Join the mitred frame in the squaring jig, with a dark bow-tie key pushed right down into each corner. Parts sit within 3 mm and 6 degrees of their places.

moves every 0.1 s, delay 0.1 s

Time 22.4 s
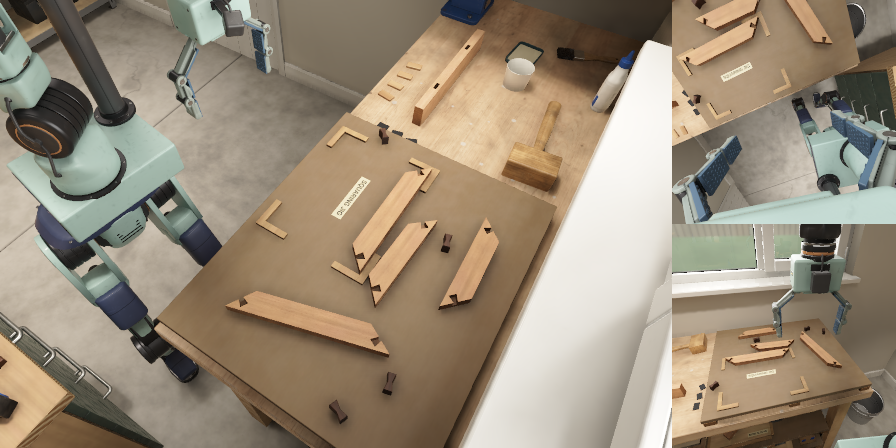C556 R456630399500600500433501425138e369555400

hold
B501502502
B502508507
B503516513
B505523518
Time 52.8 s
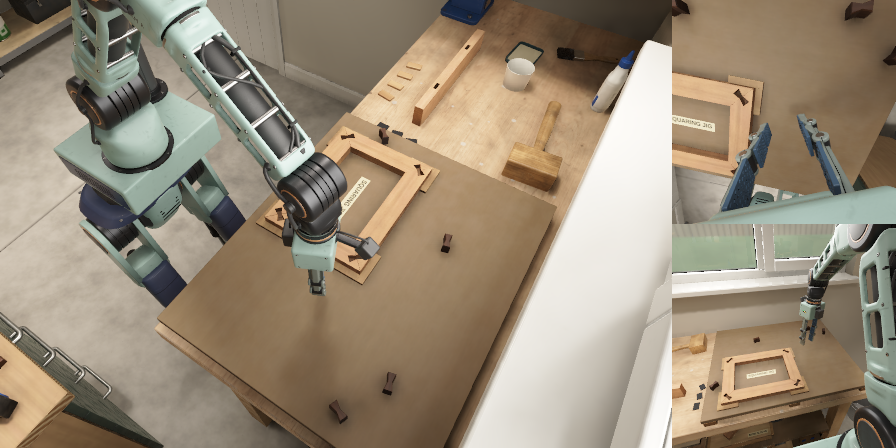C556 R494685337500600508494508401047e437574380

R508501442497479499500
R508500442497479499500
R508501443497479499500
R507502446497480499500
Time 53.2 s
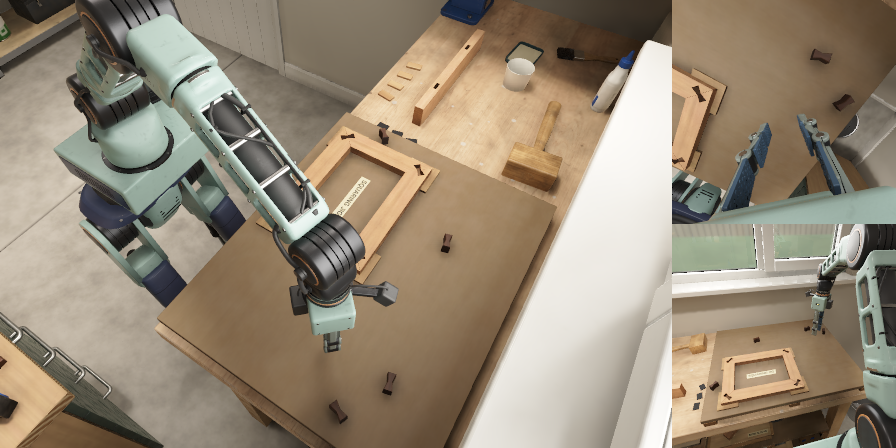C556 R498685312499600505526505404047e442587365

R507505450497481498500
R506509459497484498500
R504512469497488499500
R504513482498491499500
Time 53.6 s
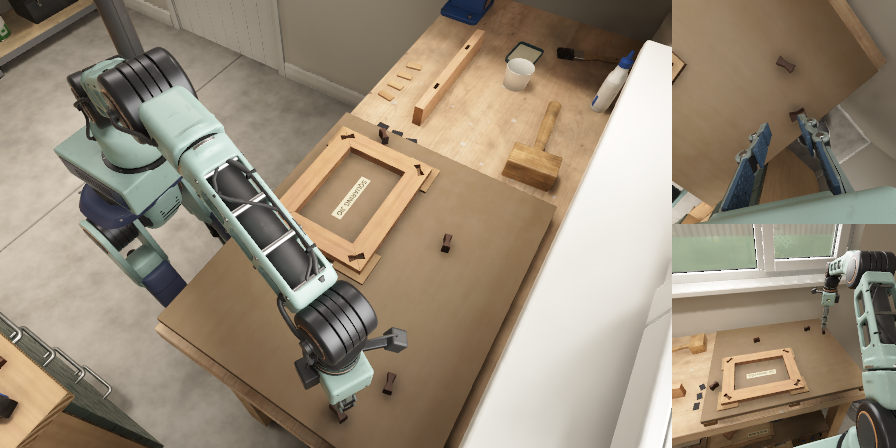C556 R500688292499600502551502414047e444602354

R502513492499494499500
R501507497499497499500
hold
hold
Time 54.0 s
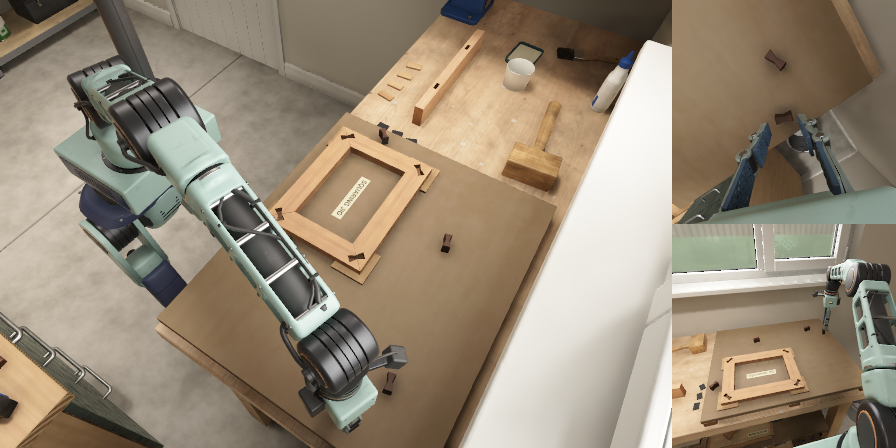C556 R501692288500600500557500418047e445605353

R500500500
R500501500
R500508501
R501514502500501500500
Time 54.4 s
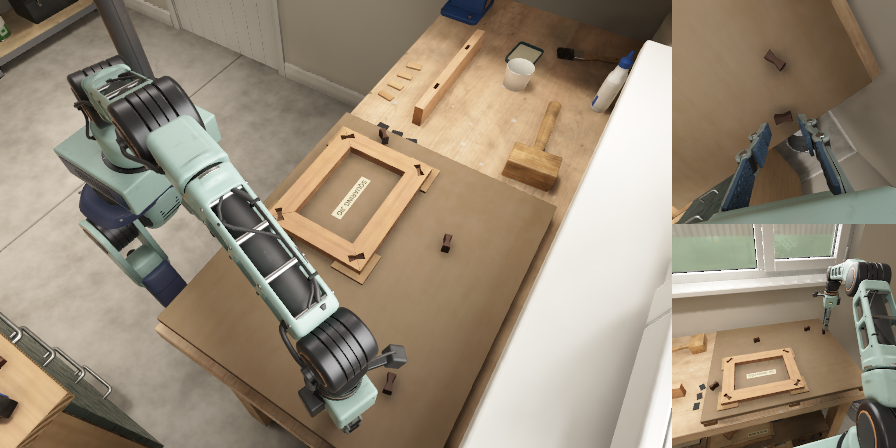C556 R501693288500600500557500418047e445605353

R501516502
R500512500
R499507500
hold
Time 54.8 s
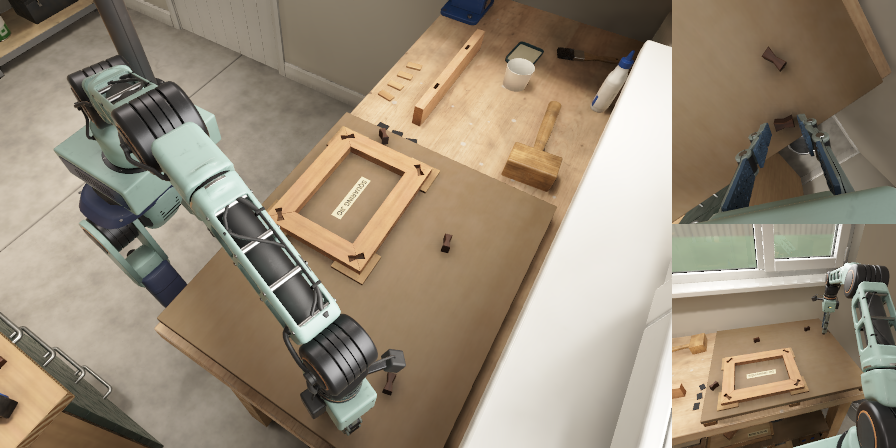C556 R501699289500600500557500418047e445606352

hold
R501500500500500500472
hold
R500500500
